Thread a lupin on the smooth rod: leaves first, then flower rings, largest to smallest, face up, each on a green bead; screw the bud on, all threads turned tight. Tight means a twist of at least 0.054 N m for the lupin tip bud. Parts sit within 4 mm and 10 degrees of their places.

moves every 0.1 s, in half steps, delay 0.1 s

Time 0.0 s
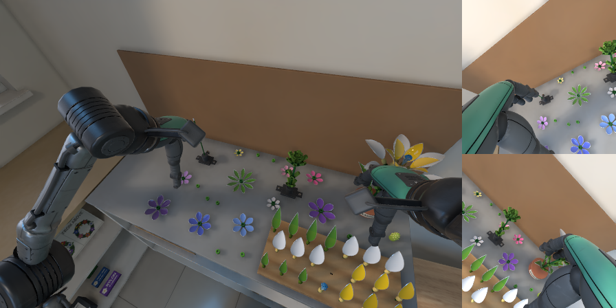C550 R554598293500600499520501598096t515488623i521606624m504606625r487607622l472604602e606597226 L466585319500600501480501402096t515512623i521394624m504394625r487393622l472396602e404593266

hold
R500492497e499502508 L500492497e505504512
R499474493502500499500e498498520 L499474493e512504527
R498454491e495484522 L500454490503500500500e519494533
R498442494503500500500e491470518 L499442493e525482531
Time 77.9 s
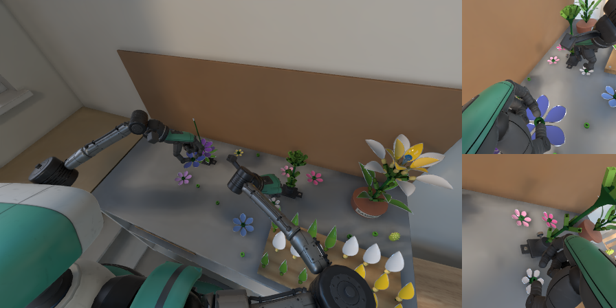C550 R518676343501600499591500541012t517528606i518565608m507544574r490540566l479539559e537623260 L451642368516595473414500449004t518467607i519441608m507456566r490458558l479459553e346625343

R603510455481518492500 L500424575502480499500m500499499
R607512466479506494500 L499430581502480499500t500498498l500500499
R607516469481496492500 L500436585501480502500t500498499e542448501
R607518466482486491500 L501454592501480502500t500497498i500506497r500499499e548452499
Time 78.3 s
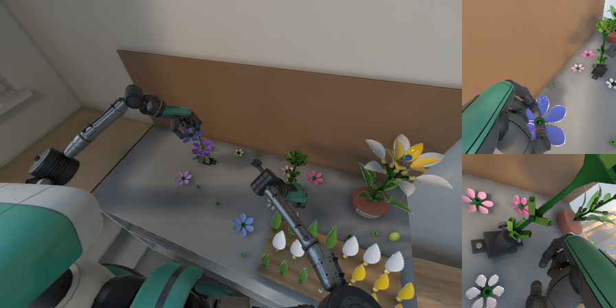C550 R539678333504599486594501533012t517528606i518565608m507544574r490540566l479539559e538621251 L451627384519595475422500438004t518467607i519441608m507455565r490458558l478459553e353616345

R605520461482482491500 L502472591502480499500t500496498m500500499l500499499e550462498
R603520455486484493500 L501496574502484499500i501507496m500500498r500499498
R600514452491490495500 L501508551503490500500t500495497i501508496
R590508449496506498500 L499512527t501494496i502509495
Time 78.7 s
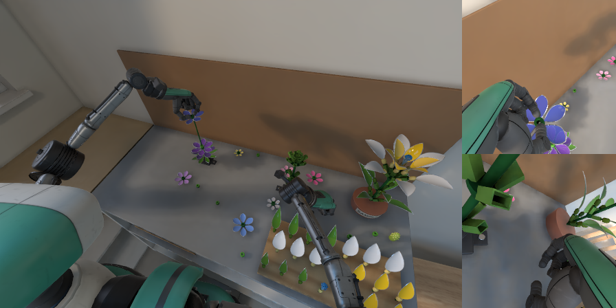C550 R563682323511596475590500543012t517528606i518565608m507544574r490540566l479539559e538617240 L451623402522595478430500429004t518467607i518441608m507455563r490457557l478458552e364608344

R577502452499522498500 Lt500495497i501508496l500500499
R555502463499532498500 Lt499497498i501506497
R535504474497536497500 Lt499498499i501505498l501500500
R520510484495536497500 Li501505497m500500501r500500501l501500501
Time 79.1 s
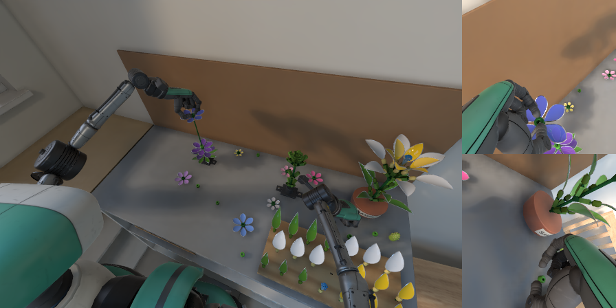C550 R574683315508596472596500528012t517528606i518565608m507544574r490540566l479539559e538615238 L451624403522595479430500428004t519467607i518441609m507455563r490457556l478458551e364608344

R515512487492536499500
R512514493490536500500 L500498500m500500502l500501501
R511512494489536499500
R509512498489534499500
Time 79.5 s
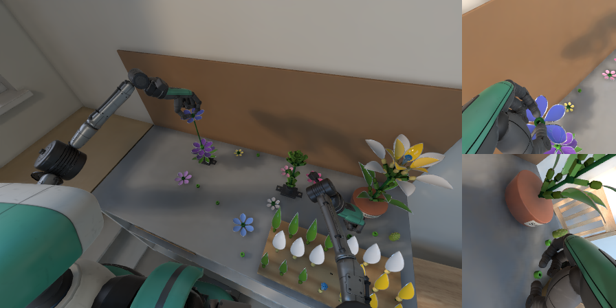C550 R578686313500594465600500500012t517528606i518565608m507544574r490540566l479539559e538620247 L451624403522595479430500428004t518468607i518441608m507455565r490457557l478459552e364608344

R507510499487532500500e498516551
R506508501488526502500
R506504501493518501500
R502504499496510501500
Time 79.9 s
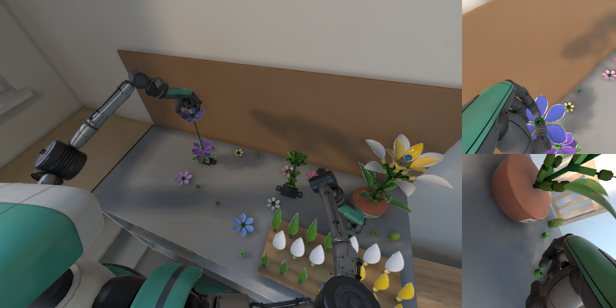C550 R579687312493591459598500482012t517528606i518565608m507544574r490540566l479539559e538623255 L451624403522595479430500428004t518468607i518441608m507455565r490457557l478459552e364608344

R500500497
hold
hold
hold
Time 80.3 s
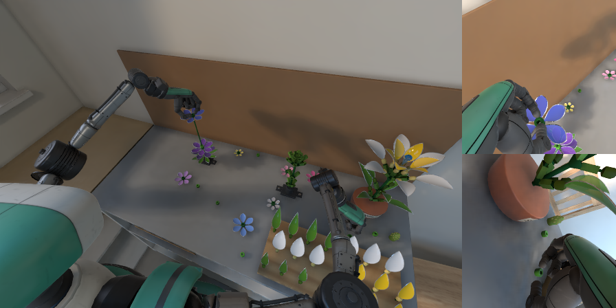C550 R579688312491591459598500479012t517528606i518565608m507544574r490540566l479539559e538623256 L451624403522595479430500428004t518468607i518441608m507455565r490457557l478459552e364608344

R506502485 L500508500
R513506471 L500516500
R516508463 L500522500
R513510469 L499524498
R509514480 L500544500t498497498r500500501
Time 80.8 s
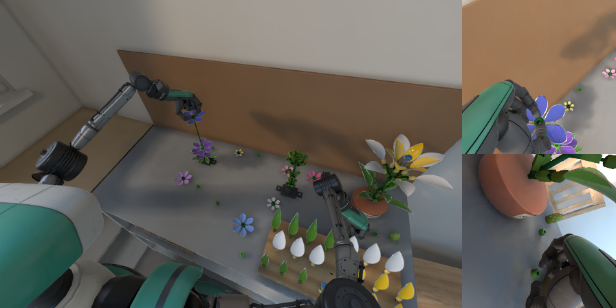C550 R581689307491591459598500479012t517528606i518565608m507544574r490540566l479539559e538622252 L451627403522595479430500428004t519468607i518442608m507455565r490457557l478459552e363611344

R502516493t500503500i500497500 L500562500t499498498
R502510499t500505500i500495500 L498580501i501504498
Ri501494500 L498588501499498498500
Rt500503500i501494500 L500594500e483544498
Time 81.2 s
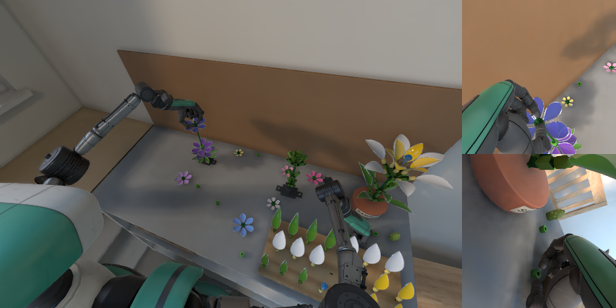C550 R582691305491591458598500480008t518530607i518563608m507544574r490540566l479539559e538622251 L451638403522595479430500428004t518468607i518442608m507455565r490457558l478459552e361616345

Rt500502500i501494500 L500592500
Rt500498499i500499499 L500584500
Rt500502498i500497497m500500499r500500498l500500499 L499574498
Rt501505497i501495496m500500497r500500497l501500497 L499552498
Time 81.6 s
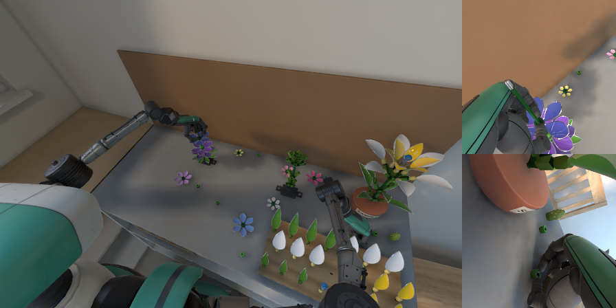C550 R582691305491591458598500479005t517531606i518558608m507544574r490540566l479539559e538622251 L451658403523595478431500428004t518468607i519442608m507455565r490457558l478459552e358627344

Rt501507497i501494497 L499532498
Rt501506497i501493497m500500497r500500497l501501497 L502512499
Rt501507497m500500497r500500497 L500504500
Ri502492496m500500497l500500498 L500502500t499497498r500500499
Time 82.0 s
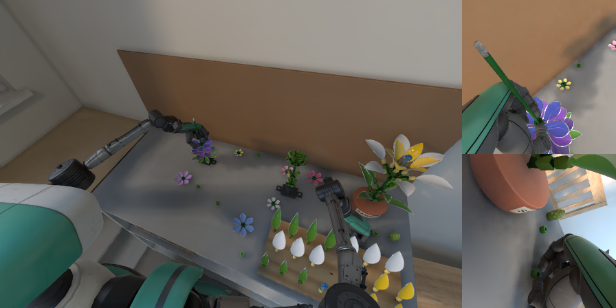C550 R582691305491591459598500479002t518534605i518558608m507544571r490540563l479539556e538622251 L451664403523595479431500428004t518467606i519442608m507455565r490457558l478459552e358629344

Rm500500497r500500497l500500498
Li500505498m500500499
R498492501500498500500m500500497r500501497l500501498 Lt500499499i501503499
R498478504500494500500 Lt500501500i501500500m500500501r500500501
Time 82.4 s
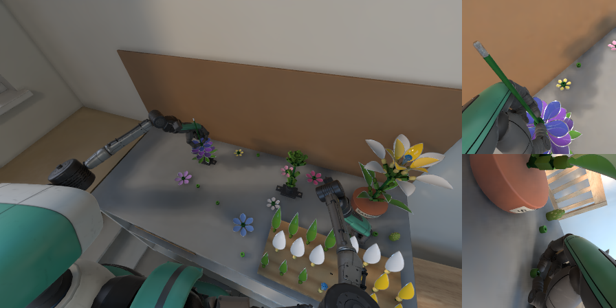C550 R582691305491591459598500480002t518534606i519558608m507544567r491540559l479540553e538622251 L451664403523595479431500428004t518467606i518442608m507455565r490457557l478459552e358629344

R495470509500486500500m500500497r499501498 Li500499500m500500501
R491476515500474500500l500501499 Lt500502500i499498500
R488486517500466500500 L495494504t500503500i499497500
R488490517499464498500m500501499r500501499l500501499 L488484510t500504501i500496500
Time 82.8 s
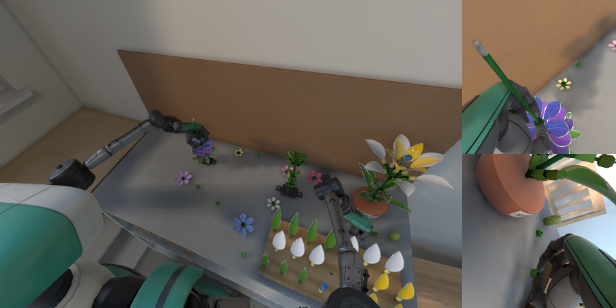C550 R581687307495591458599500489002t518534606i520558608m507544564r490541557l479541552e538621249 L451664403523595479431500428005t518468606i519441608m507455565r490458558l478459552e358629344

R487492516500462500500 L479476515t499504500i499494500m500501503r500500502l501501502
R486490514500462500500 L465474514t499501500m500501505l501501504
R485490513502462499500 L450480499m500500506r500503504l500501503
R481488515502462499500 L434484476m500500505r500502504e424500495
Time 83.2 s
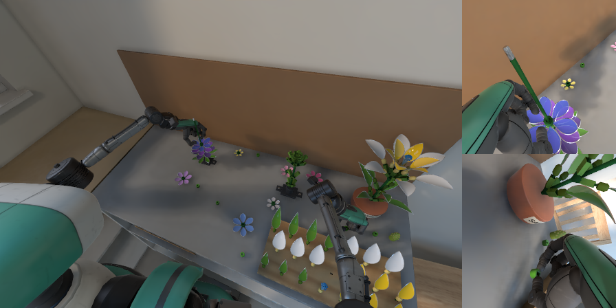C550 R579685311508590458598500519003t518534606i520558608m507545563r490542556l478542551e538618243 L446660405522595479431500428012t517472606i517434608m507456569r490458560l479460555e354628344

R474488522500462500500 L426494454r500502503l500500502e403506486
R464488529500462500500 L425506440m500500502r500500502e399512477
R445488537500468500500 L429520432r500500502e402516469
R422492546500482500500 L432530429r500500502l501500502
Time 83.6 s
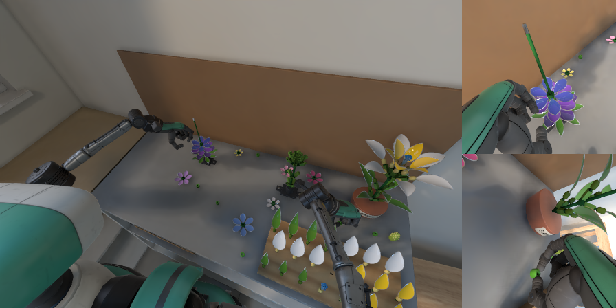C550 R574683315518590461591500541003t518534606i520558608m507545563r490542556l478542551e538617240 L433659398523595479431501428012t517472606i517434608m507456573r490460564l478461557e339629341

R403494552501498502500 L434536432
R392498548501512502500 L438540434
R390500539500520500500 L447536442l500500501
R389500532500520500500e494526578 L460526455
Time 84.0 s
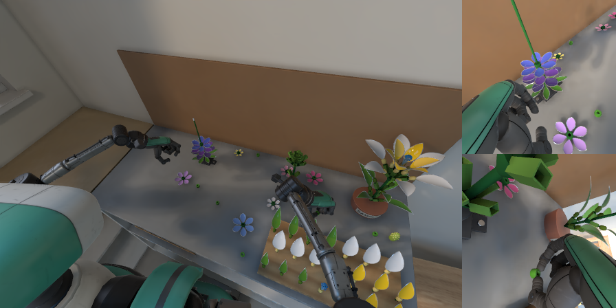C550 R556682325519591463589500546003t518534606i520558608m507545563r490542556l478542551e538620248 L420666384523595480431501428012t517472606i517434608m507456574r490460566l479461559e321632333

R391496528e492518569 L476514473
R394490525498498501500
R400482530498484501500
R406474543498472501500
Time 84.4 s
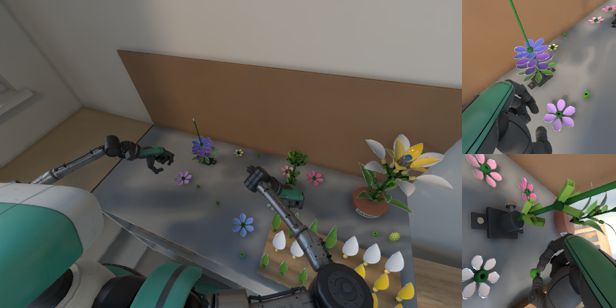C550 R534681331517591462592499539003t518534606i520558608m507545563r490542556l478542551e537625262 L414670378523595479431500428012t517472606i517434608m507456574r490460566l479461559e314633328

R414466555500464500500 L500500500
R424462562500462500500
R431458564500462500500
R435458566500462500500e479490556
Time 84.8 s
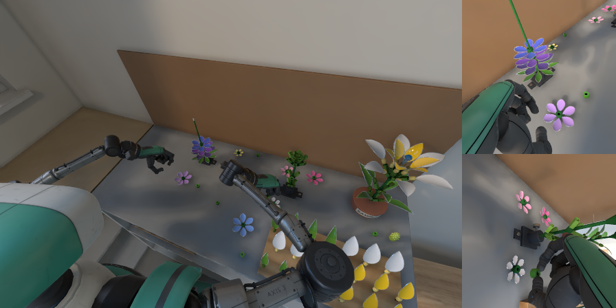C550 R515674343526591467579500561003t518534606i519558608m507545563r490542556l478542551e533627276 L414670378522595479431500428012t517472606i517434608m507456574r490460566l479461559e314633328

R434456567500460500500
R435452569500460500500
R434448567500462500500
R434446567500462500500
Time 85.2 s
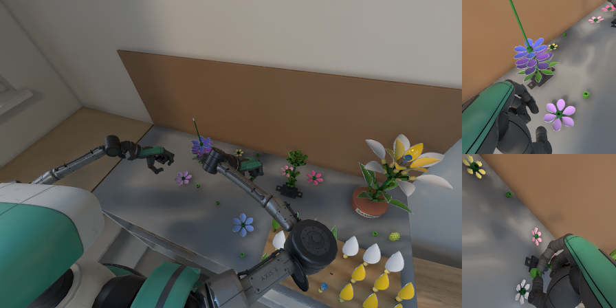C550 R502665357534590474560500580003t518534606i519558608m507545563r490542556l478542551e527624288 L414670378522595479431500428012t517472606i517434608m507456574r490460566l479461559e314633328

R431444567500462500500
R429440568501462502500t502506497i501491495r500501499
R429436568503462500500e461470547
R430434566503462500500e460466546
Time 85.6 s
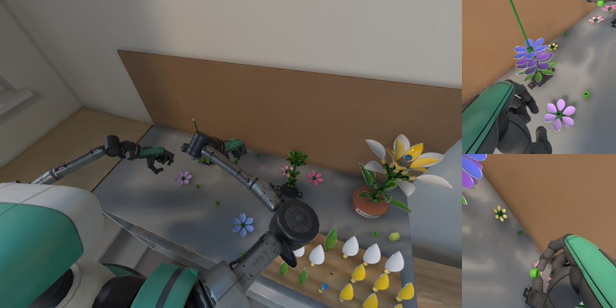C550 R488653372539590484536501593003t518534606i520558608m507545563r490543556l478542551e520620298 L414670378522595479431500428012t517472606i517434608m507456574r490460566l479461559e314633328

R428432564502462499500e456466544
R430434563500464500500e453470544
R427430562501464502500
R429432561501464502500
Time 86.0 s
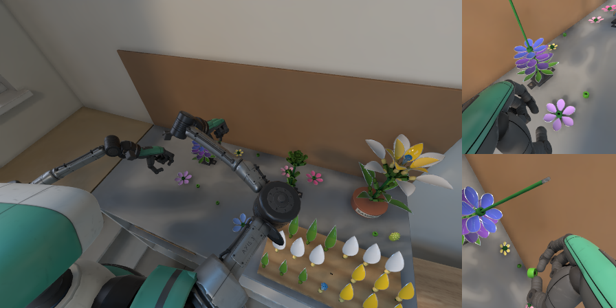C550 R476641384543590493514500599003t519534606i520557608m507545563r490543556l478542551e512615305 L414670378522595479431500428012t517472606i517434608m507456574r490460566l479461559e314633328

R427432560503464500500
R426436558502466499500
R433452550500470500500
R446474539501476502500
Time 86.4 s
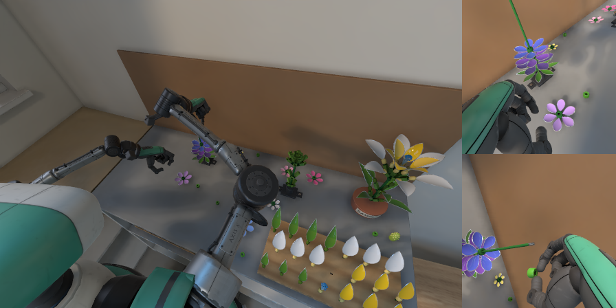C550 R461628397543590504490500599003t519534606i520557608m507545563r490543556l478542551e500609313 L414670378522595479431500428012t517472606i517434608m507456574r490460566l479461559e314633328

R466494525501484502500
R486500511
hold
hold
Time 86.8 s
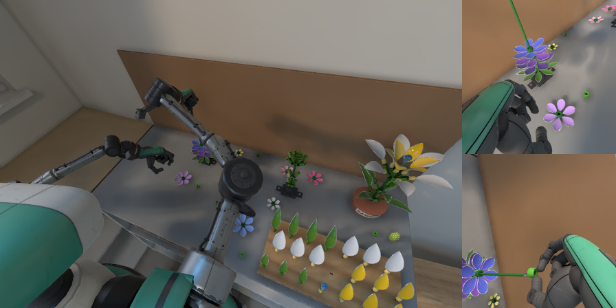C550 R453625403542591509477501597003t519534606i520557608m507545563r490543556l478542551e494607316 L414670378522595479431500428012t517472606i517434608m507456574r490460566l479461559e314633328

R506504501
R510508502
R510516502
R506518501
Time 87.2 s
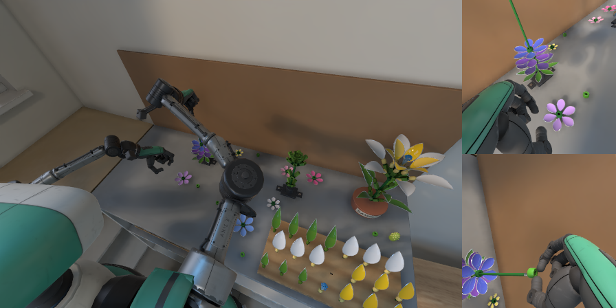C550 R454626403541591509478500597003t519534606i520557608m507545563r490543556l478542551e495608316 L414670378522595479431500428012t517472606i517434608m507456574r490460566l479461559e314633328

R502520499499498506500
R500518500497500513500e512508495
R501514502495500522500
R501510502494500531500
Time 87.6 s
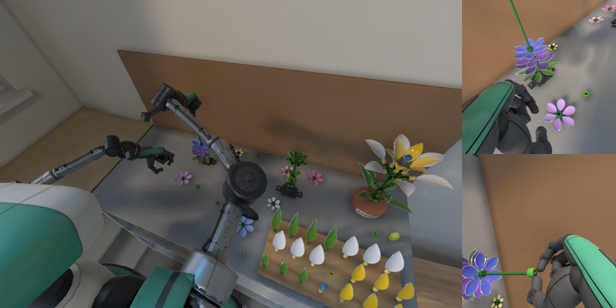C550 R455630403536593508477500597002t519534606i520557608m507545563r490543556l478542551e497610315 L414670378522595479431500428012t517472606i517434608m507456574r490460566l479461559e314633328

R500508500492500535500
R500508500491500536500
R500506500491500536500
R500508500491500536500
